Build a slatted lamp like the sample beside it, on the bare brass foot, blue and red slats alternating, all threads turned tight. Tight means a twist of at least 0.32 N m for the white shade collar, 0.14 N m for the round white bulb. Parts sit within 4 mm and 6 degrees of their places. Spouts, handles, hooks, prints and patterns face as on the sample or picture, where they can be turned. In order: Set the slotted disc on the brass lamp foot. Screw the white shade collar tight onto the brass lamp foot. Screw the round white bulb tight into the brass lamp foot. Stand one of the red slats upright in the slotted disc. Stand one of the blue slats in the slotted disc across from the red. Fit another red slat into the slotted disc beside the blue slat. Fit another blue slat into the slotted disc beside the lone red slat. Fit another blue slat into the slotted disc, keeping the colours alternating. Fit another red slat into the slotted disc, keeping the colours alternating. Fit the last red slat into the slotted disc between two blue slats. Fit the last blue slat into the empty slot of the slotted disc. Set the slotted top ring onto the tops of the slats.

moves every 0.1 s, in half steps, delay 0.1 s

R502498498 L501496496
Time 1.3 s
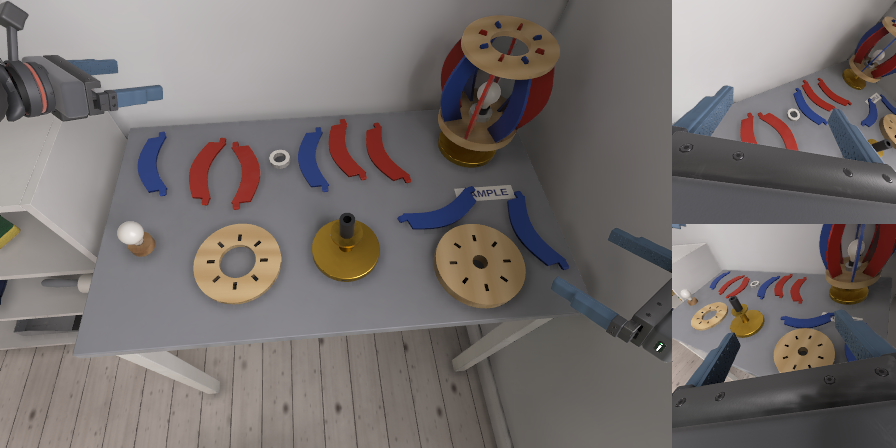C560 R578616300446533577582499558110e587620135 L418604373558545568579492439110e289555258

B497502494
B490507480
B481514463
B474520449
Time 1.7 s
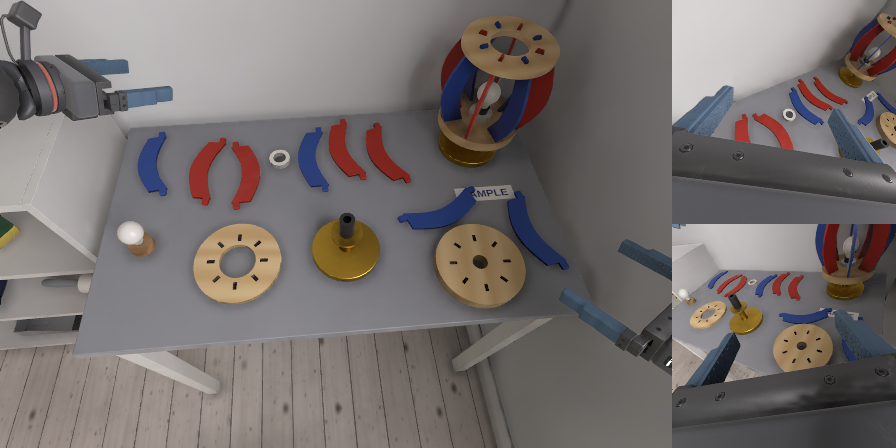C560 R581616294449533579584499555110e584620130 L424604373560545566576492436110e290555261

B470524440
B471523441
L499502503 B474520447
B480515460
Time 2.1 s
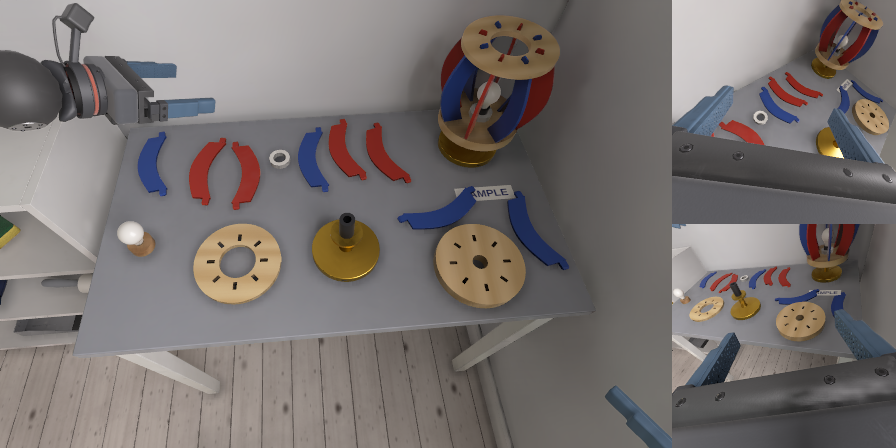C560 R586615262463533587592498540110e564620102 L444603366571544555564492424110e294555278

B489508479
hold
hold
hold
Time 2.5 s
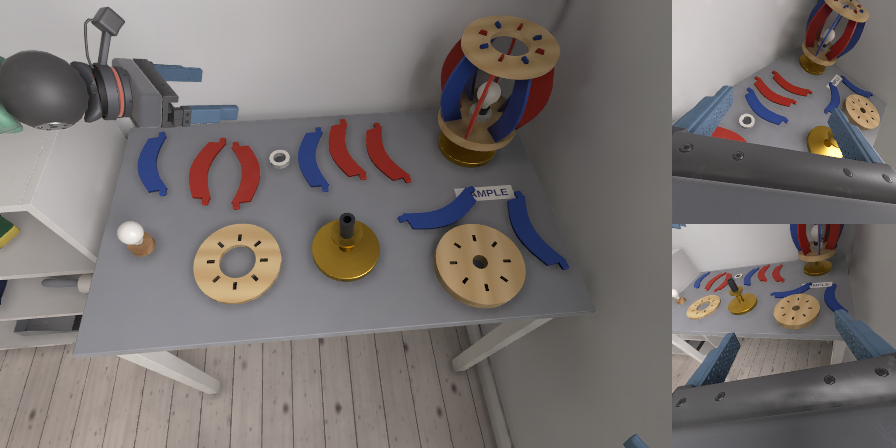C560 R587616253467533589594499535110e553621092 L451604365573545551560492421110e298556287

hold
hold
hold
hold
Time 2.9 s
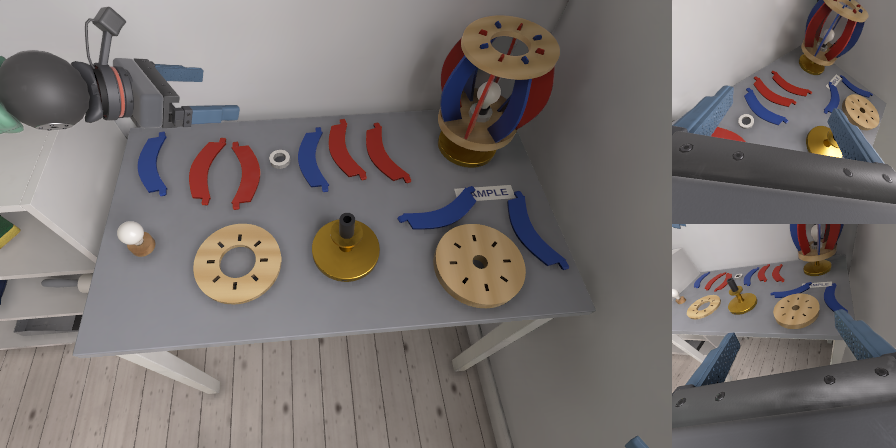C560 R587616252467533589594499535110e553620091 L451604365574545551560492421110e297555287

hold
hold
hold
L507504479499498503476
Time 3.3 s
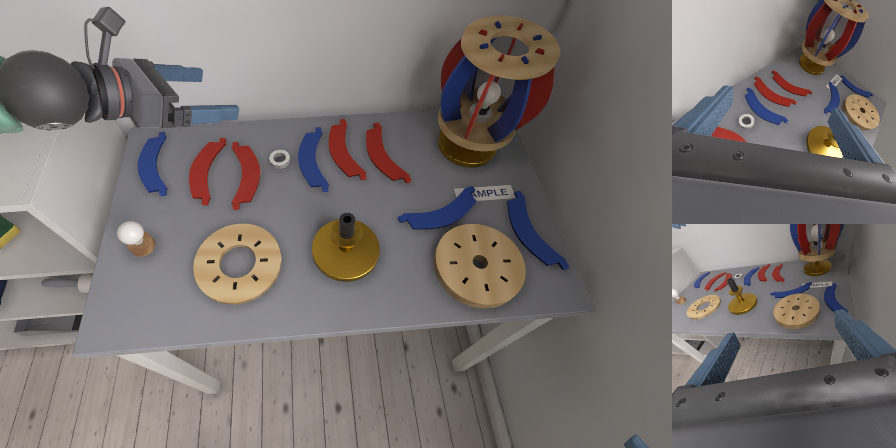C560 R587616253467533588594499535110e553620091 L451604365574545551560492421110e297555287

L514514460
L527528436496496506500
L535542421495494509500
L540550412494492510500e534590473
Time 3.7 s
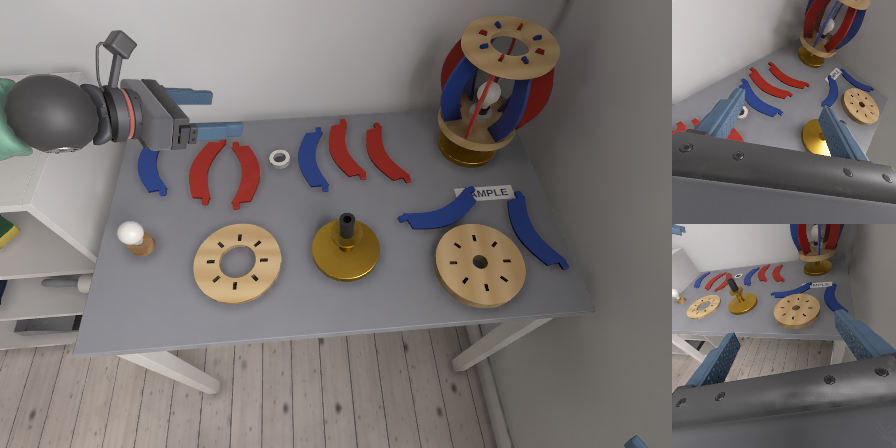C560 R587616253467533589594499535110e553620091 L455609355571548552562492422086e299561285

L540550412494492510500e538592468
L540552412494492512500e543590468
L539554410496494511500e546588467
L539554410495494509500e547586464
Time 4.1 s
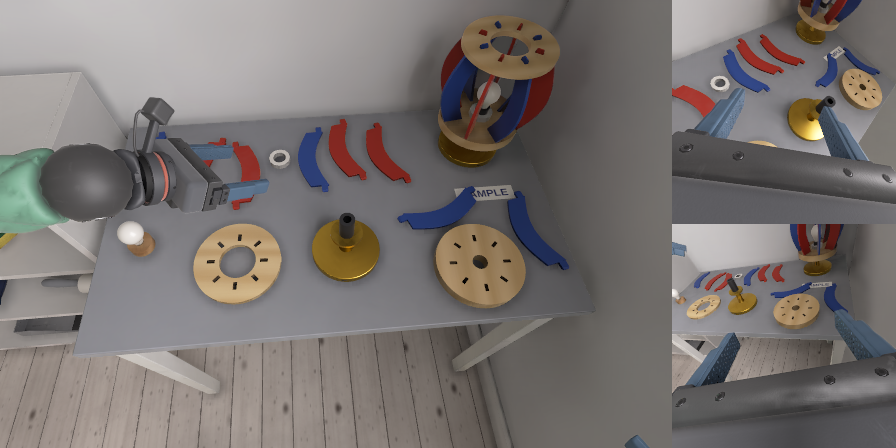C560 R587616253467533589594499535110e553620091 L464620337564556553567494426086e306579278

L538550413494492510500e551584462
L537552411494492512500e555584458
L539554410494494512500e558582454
L540554412494494510500
